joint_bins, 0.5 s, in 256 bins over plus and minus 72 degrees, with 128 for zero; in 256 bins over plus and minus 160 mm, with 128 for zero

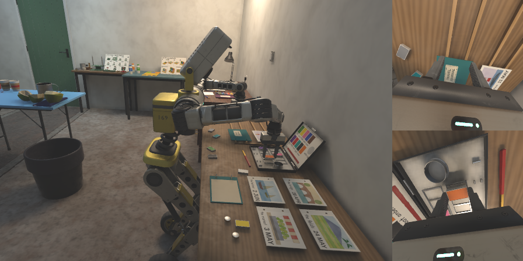R joints 104 10 -117 82 -72 69 -27, 472 -20 41, 0 0 -100, -100 -4 0, 46. L joints 81 89 -77 117 92 -93 -60, 337 402 97, 1 0 -100, 100 4 1, 60. Torso joints 312. Base. Camera 164 -1102 596, -7 92 -38, 100 9 4

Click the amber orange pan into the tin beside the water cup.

126 127 127 127 127 127 128 83 128 128 128 128 128 128 128 138 128 128 128 128
